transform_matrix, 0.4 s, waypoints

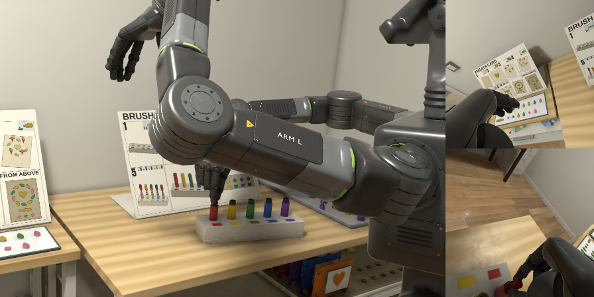R 519 -3 105, -1 4 -100, -16 99 4, 2, tips 15 34 125, 16 58 126, 7 45 63, -10 43 56, -22 41 51. L 499 283 417, 0 0 -100, -100 0 0, 96, tips 15 12 123, 21 -106 124, 4 -106 125, -13 -107 122, -28 -104 102. Base. Camera -176 999 543, 55 -80 -25, -81 -58 8
right matrix: -0.987 -0.160 -0.009 0.519 -0.160 0.986 0.038 -0.003 0.003 0.039 -0.999 0.105; gripper: 0.002; thumb: 0.015 0.034 0.125; index: 0.016 0.058 0.126; middle: 0.007 0.045 0.063; ring: -0.010 0.043 0.056; little: -0.022 0.041 0.051
left matrix: 0.000 -1.000 -0.002 0.499 -1.000 0.000 0.000 0.283 0.000 0.002 -1.000 0.417; gripper: 0.096; thumb: 0.015 0.012 0.123; index: 0.021 -0.106 0.124; middle: 0.004 -0.106 0.125; ring: -0.013 -0.107 0.122; little: -0.028 -0.104 0.102
base: 0.000 0.000 0.000

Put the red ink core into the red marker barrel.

right matrix: -0.987 -0.160 -0.009 0.519 -0.160 0.986 0.038 -0.002 0.003 0.039 -0.999 0.106; gripper: 0.008; thumb: 0.015 0.029 0.125; index: 0.015 0.063 0.126; middle: 0.007 0.045 0.064; ring: -0.010 0.041 0.056; little: -0.021 0.041 0.051
left matrix: 0.000 -1.000 -0.003 0.499 -1.000 0.000 0.001 0.283 -0.001 0.003 -1.000 0.417
